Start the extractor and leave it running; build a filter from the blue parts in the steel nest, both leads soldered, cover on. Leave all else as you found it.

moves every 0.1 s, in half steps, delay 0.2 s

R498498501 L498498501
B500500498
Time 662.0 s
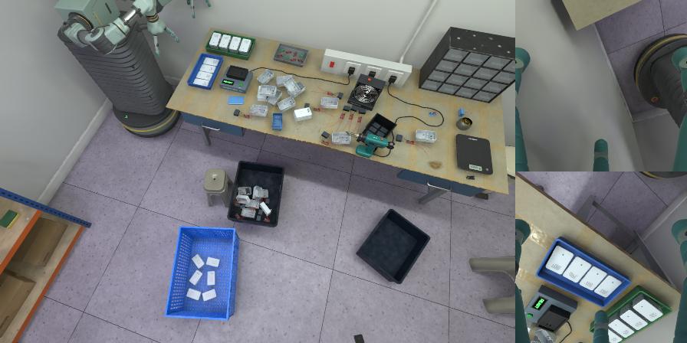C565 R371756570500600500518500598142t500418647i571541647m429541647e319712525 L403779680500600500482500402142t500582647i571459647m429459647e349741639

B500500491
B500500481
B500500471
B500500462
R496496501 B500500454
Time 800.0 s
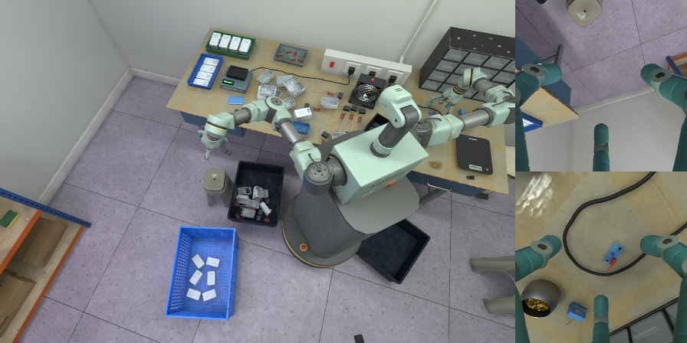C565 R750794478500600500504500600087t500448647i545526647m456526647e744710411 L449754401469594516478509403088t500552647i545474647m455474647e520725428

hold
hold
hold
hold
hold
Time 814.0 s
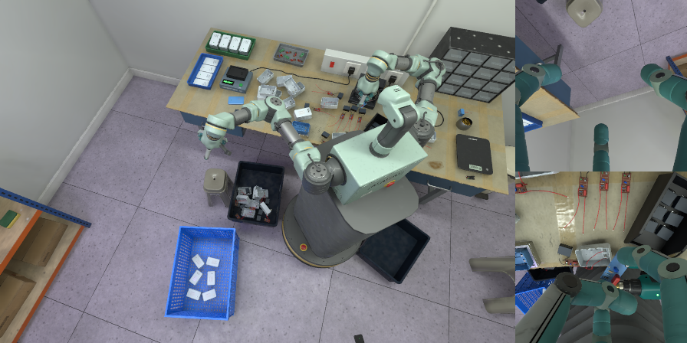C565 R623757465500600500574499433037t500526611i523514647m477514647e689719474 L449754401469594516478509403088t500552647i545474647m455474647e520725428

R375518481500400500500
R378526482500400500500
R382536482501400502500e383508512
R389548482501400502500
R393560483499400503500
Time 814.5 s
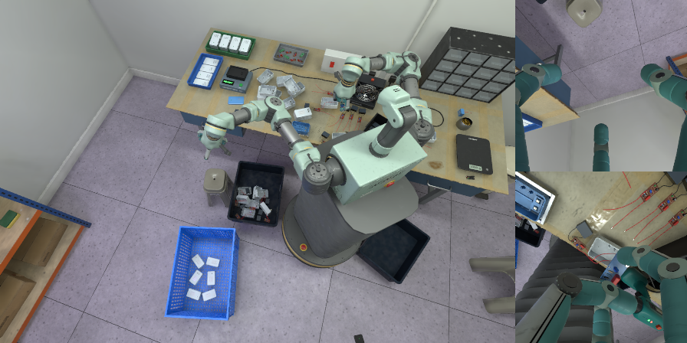C565 R601761462501600500599499489037t500526611i523514647m477514647e669717479 L448754401469594516478509403088t500552647i545474647m455474647e520725428

R396568484499400503500
R396572484499400503500
R398572485501400502500
R400572484501400502500
R407566486501408502500
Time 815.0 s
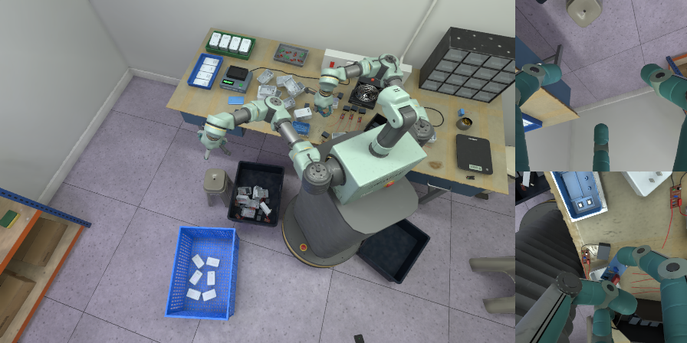C565 R579774459501600499584500555037t500526611i523514647m477514647e647720480 L448754401469594516478509403088t500552647i545474647m455474647e520725428

R418560486501418502500
R438546489501436502500
R457532493501454502500e456516485
R477516496501474502500e475514490
hold
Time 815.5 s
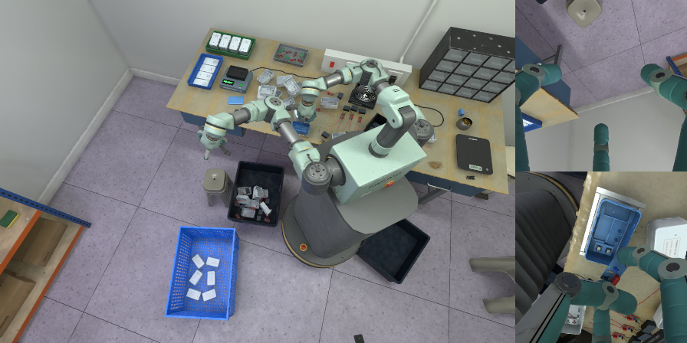C565 R561787457501600500538500593037t500526611i523514647m477514647e628723476 L448754401470594516478509403088t500552647i545474647m455474647e520725428

hold
hold
hold
hold
hold
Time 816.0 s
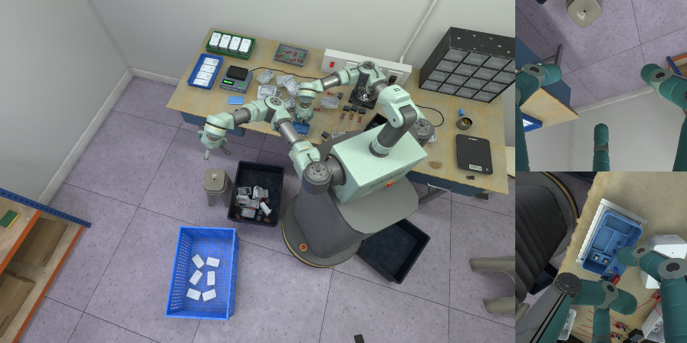C565 R559788457500600500533500595037t500526611i523514647m477514647e627724475 L448754401470594516478509403088t500552647i545474647m455474647e520725428

R504498499
R506498500
hold
R506498500
hold
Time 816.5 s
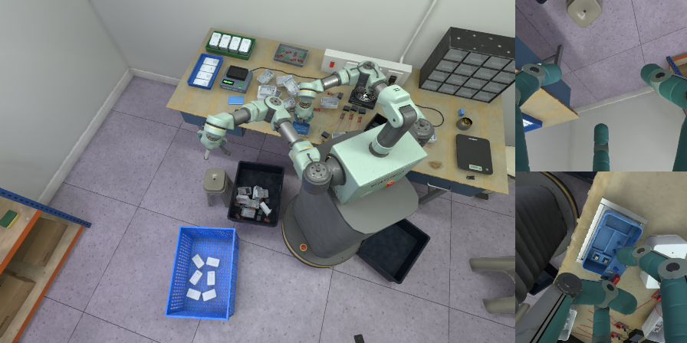C565 R560788457500600500533500594037t500526611i523514647m477514647e627724475 L448754401470594516478509403088t500552647i545474647m455474647e520725428

hold
hold
hold
hold
hold
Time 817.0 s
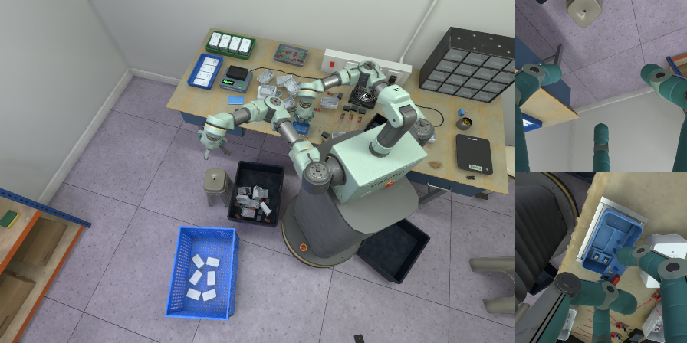C565 R560788457500600500533500594037t500526611i523514647m477514647e628724475 L448754401470594516478509403088t500552647i545474647m455474647e520724428

hold
hold
hold
hold
hold
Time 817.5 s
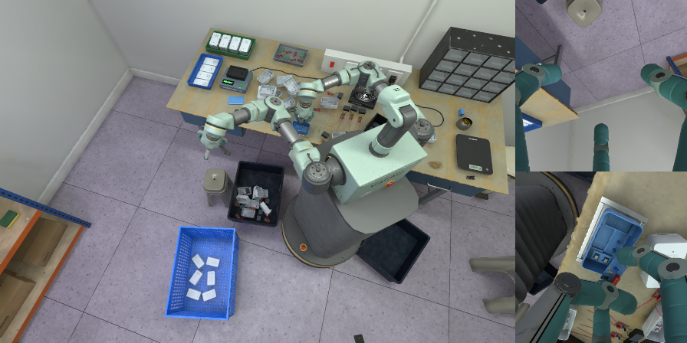C565 R560788457500600500533500594037t500526611i523514647m477514647e628724475 L448754401470594516478509403088t500552647i545474647m455474647e520725428

hold
hold
hold
hold
hold
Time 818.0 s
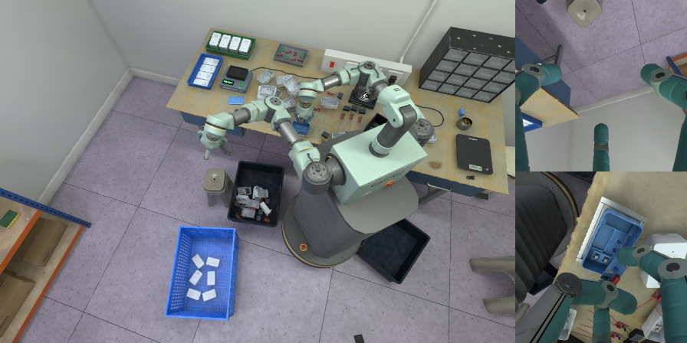C565 R560788457500600500533500594037t500526611i523514647m477514647e628724475 L448754401470594516478509403088t500552647i545474647m455474647e520725428

hold
hold
hold
hold
hold
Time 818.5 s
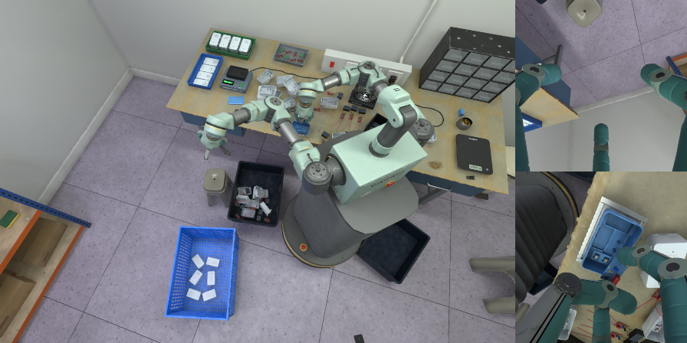C565 R560788457500600500533500594037t500526611i523514647m477514647e628724475 L448754401470594516478509403088t500552647i545474647m455474647e520725428

hold
hold
hold
hold
hold
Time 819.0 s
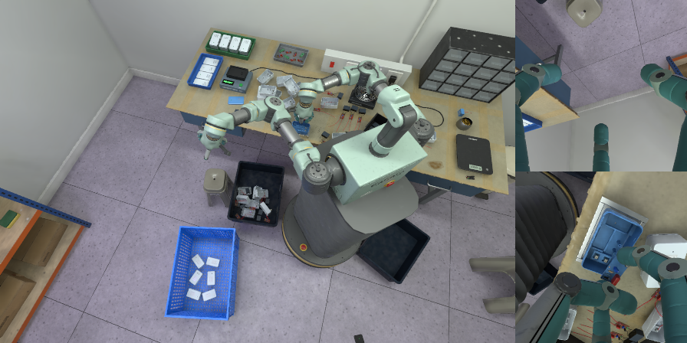C565 R560788457500600500533500594037t500526611i523514647m477514647e628724475 L448754401470594516478509403088t500552647i545474647m455474647e520725428

hold
hold
hold
hold
hold
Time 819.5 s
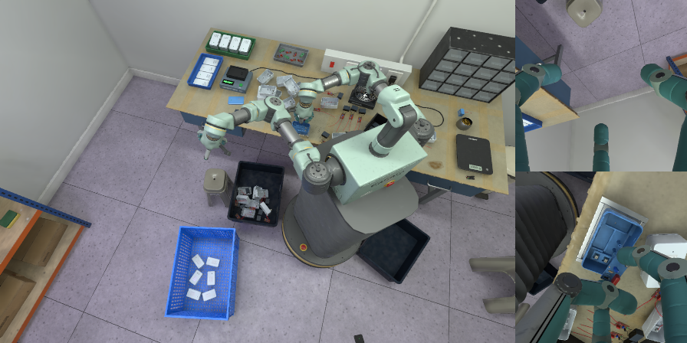C565 R560788457500600500533500594037t500526611i523514647m477514647e628724475 L448754401470594516478509403088t500552647i545474647m455474647e520725428

hold
hold
hold
hold
hold
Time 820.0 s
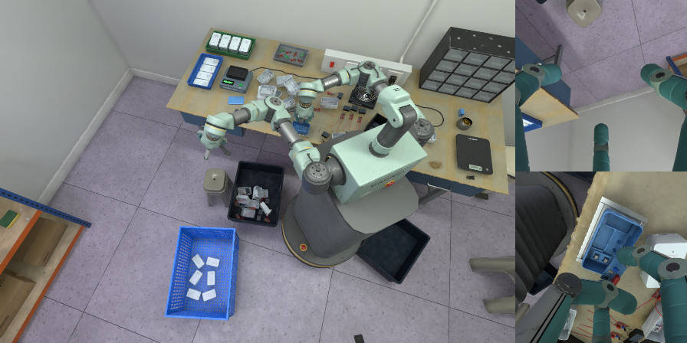C565 R560788457500600500533500594037t500526611i523514647m477514647e628724475 L448754401470594516478509403088t500552647i545474647m455474647e520725428

hold
hold
hold
hold
hold
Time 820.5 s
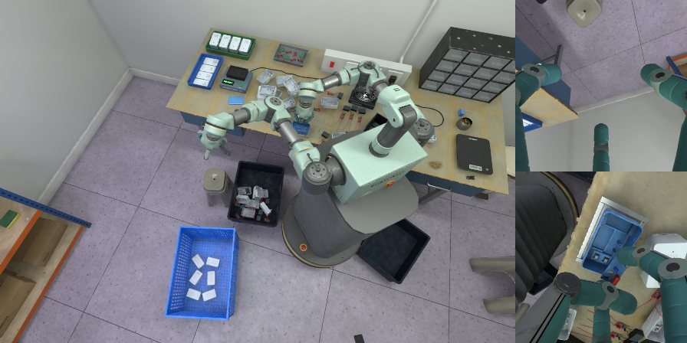C565 R560788457500600500533500594037t500526611i523514647m477514647e628724475 L448754401470594516478509403088t500552647i545474647m455474647e520725428

hold
R500506494504498499500
R500518487509496496500
R496536478519494495500
R495550474525494493500
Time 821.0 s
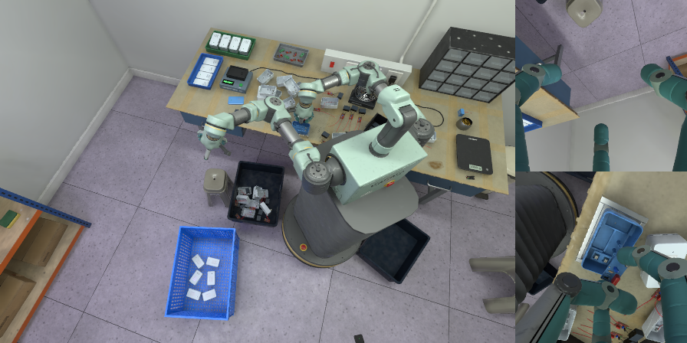C565 R560789456500600501533499595037t500526611i523514647m477514647e627724475 L448754401470594516478509403088t500552647i545474647m455474647e520725428

R495556476523494493500
R497554482518496496500
R500546489
R502536495
R503524497
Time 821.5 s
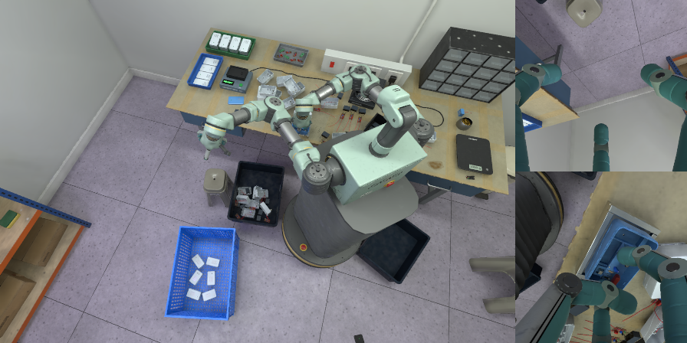C565 R559799453505599515528484595037t500526611i523514647m477514647e619728472 L448754401470594516478509403088t500552647i545474647m455474647e520725428

R504516499
hold
hold
hold
hold
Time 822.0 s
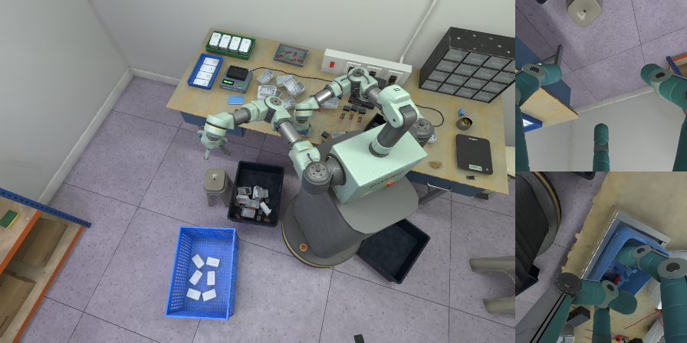C565 R559803452505599516528484595037t500526611i523514647m477514647e619730471 L448754401470594516478509403088t500552647i545474647m455474647e520725428

hold
hold
hold
hold
hold
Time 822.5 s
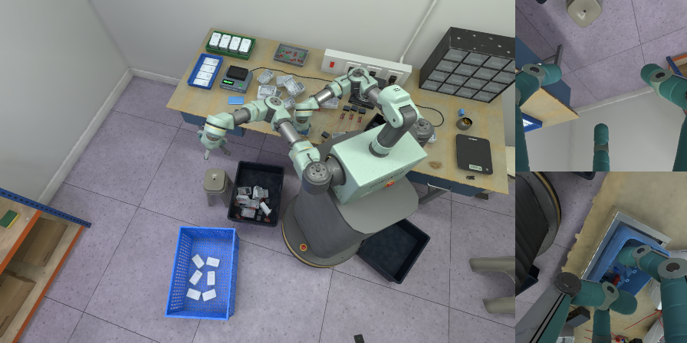C565 R559803452504599516528484595037t500526611i523514647m477514647e619730471 L448754401470594516478509403088t500552647i545474647m455474647e520725428

hold
hold
hold
hold
hold
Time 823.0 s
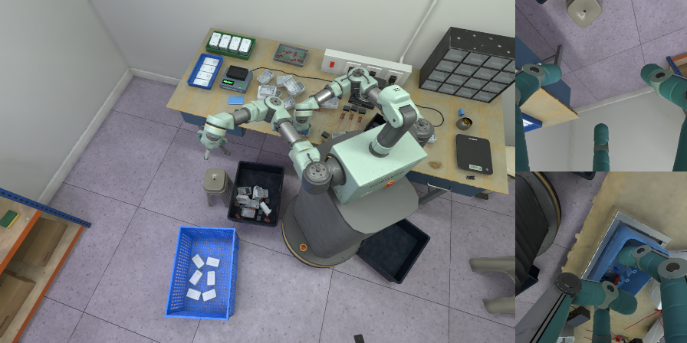C565 R559803452504599516528484595037t500526611i523514647m477514647e619730471 L448754401470594516478509403088t500552647i545474647m455474647e520725428

hold
hold
hold
hold
hold
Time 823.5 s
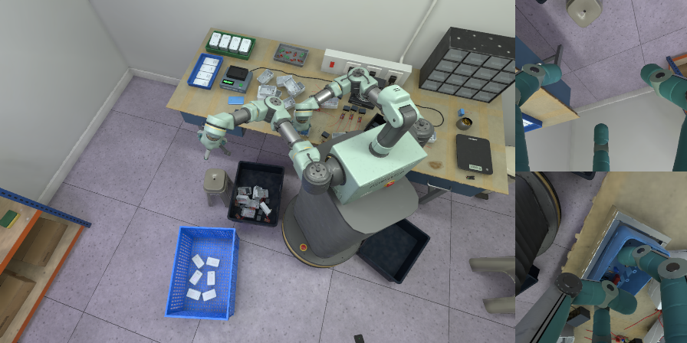C565 R559803453504599516528484595037t500526611i523514647m477514647e619730471 L448754401470594516478509403088t500552647i545474647m455474647e520725428

hold
hold
hold
hold
hold
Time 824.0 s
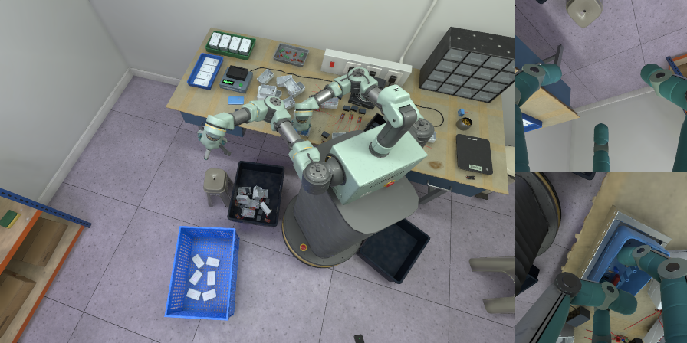C565 R559803452504599516528484595037t500526611i523514647m477514647e619730471 L448754401470594516478509403088t500552647i545474647m455474647e520725428

hold
hold
hold
hold
hold
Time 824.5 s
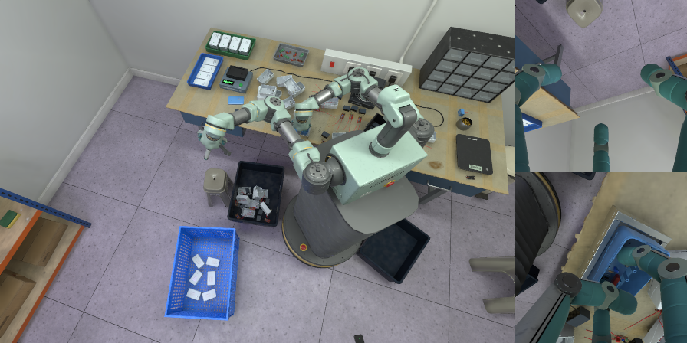C565 R559803452504599516528484595037t500526611i523514647m477514647e619730471 L448754401470594516478509403088t500552647i545474647m455474647e520725428

hold
hold
hold
hold
hold
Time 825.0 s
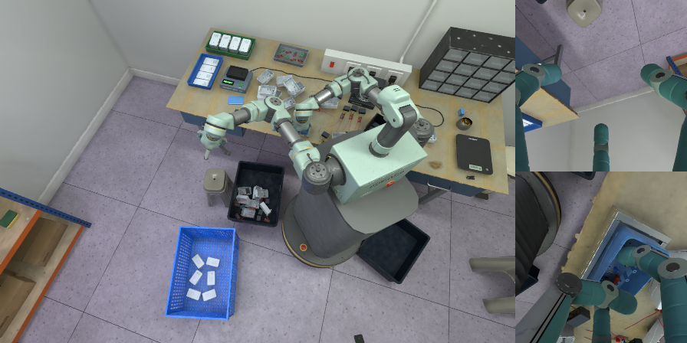C565 R559803452504599516528484595037t500526611i523514647m477514647e619730471 L448754401470594516478509403088t500552647i545474647m455474647e520725428

hold
hold
hold
hold
hold
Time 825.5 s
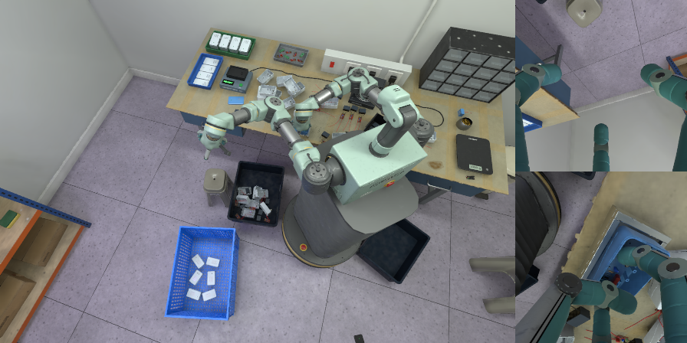C565 R559803452504599516528484595037t500526611i523514647m477514647e619730471 L448754401470594516478509403088t500552647i545474647m455474647e520725428

hold
hold
hold
hold
hold
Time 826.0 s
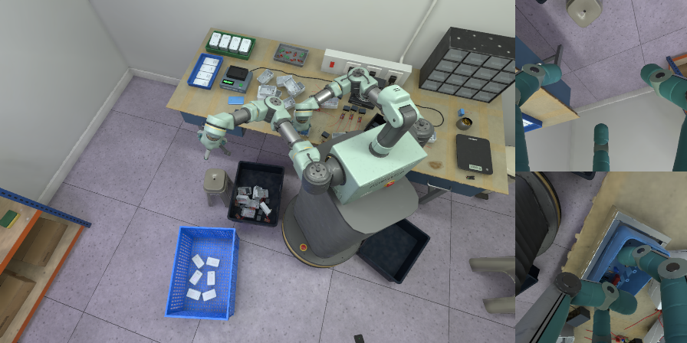C565 R559803452504599516528484595037t500526611i523514647m477514647e619730471 L448754401470594516478509403088t500552647i545474647m455474647e520725428

hold
hold
hold
hold
R501498497
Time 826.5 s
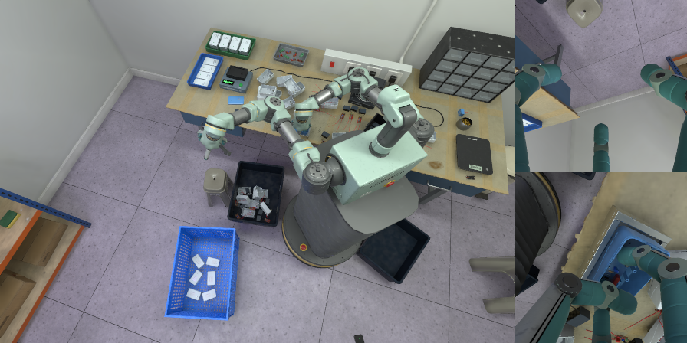C565 R559803452504599516528484595037t500526611i523514647m477514647e619730471 L448754401470594516478509403088t500552647i545474647m455474647e520725428

R501500497
R501502497503500501500
R502504499
R503506497
hold
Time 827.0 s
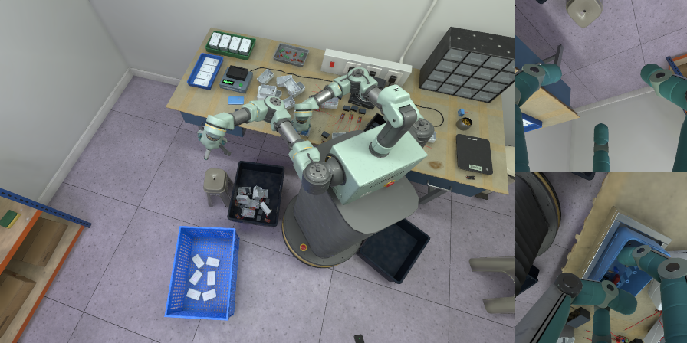C565 R558804452504599516528483594037t500526611i523514647m477514647e619730471 L448754401470594516478509403088t500552647i545474647m455474647e520725428

R501504497
hold
R498500501
R500500500i500499499m500499499
R500500500i500499499m500498499
